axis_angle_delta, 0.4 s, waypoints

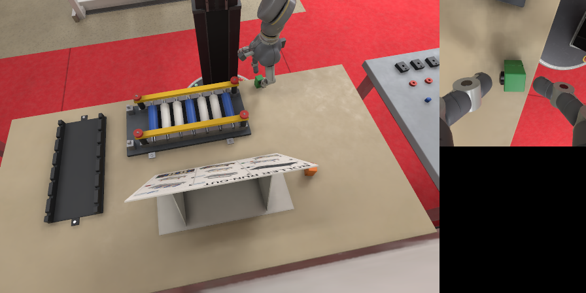R 373 120 910, -6 -2 -100, -97 -25 7, 48, tips 0 -37 176, 30 124 157, 0 34 178, -30 125 157. Base. Camera 988 -84 1594, -44 2 -90, 11 99 -3

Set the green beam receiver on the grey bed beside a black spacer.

position: 0.0 0.0 -1.9; rotation: 0.64 -0.75 0.16 0.6; gripper: 4.8; thumb: 0.0 -0.1 0.0; index: 0.0 0.0 0.0; middle: 0.0 0.0 0.0; ring: 0.0 0.0 0.0
base: 0.0 0.0 0.0
